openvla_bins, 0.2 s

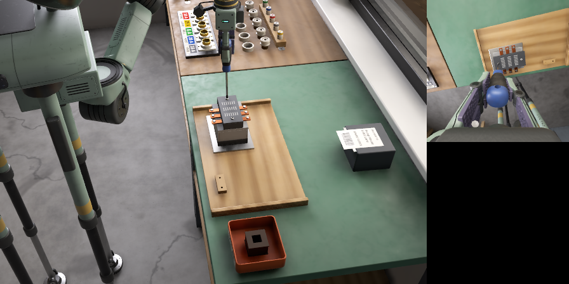R 35 -251 1337, 2 72 69, -6 69 -72, 31. Base. Camera 1012, -1 -72 -69

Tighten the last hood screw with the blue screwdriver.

128 128 128 127 154 153 46 128 128 128
